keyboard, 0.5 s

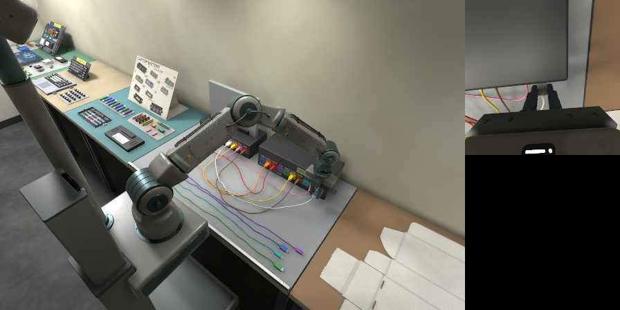R 338 830 706, 0 100 -1, 74 0 -67, 19. Base. Camera 890, 0 66 75, 100 1 0

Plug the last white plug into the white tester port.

> d5 f5 w5 q1 x19
